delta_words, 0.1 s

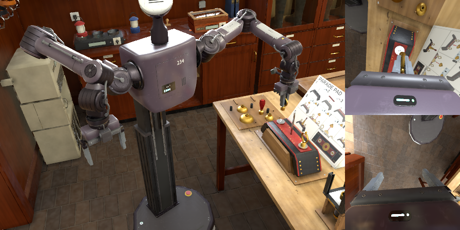R -265 653 752, 0 100 0, 81 0 59, 110. L 493 843 1269, 1 100 0, 90 -1 43, 9. Base. Camera 1061, -4 57 82, 100 7 0

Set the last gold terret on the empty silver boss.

R right 0 tipaway 0 L left 3 down 9 near 17 ccw 1 close 9 B500500500
